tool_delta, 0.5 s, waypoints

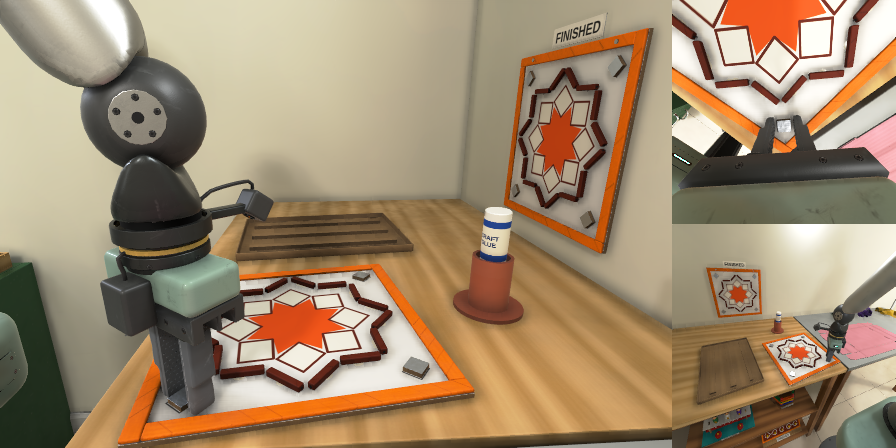R -130 227 273, 0 100 0, 82 0 -57, 26. Base. Camera 1024, 0 29 96, 100 1 0

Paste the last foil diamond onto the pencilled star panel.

R507501465501501500500 B500500500
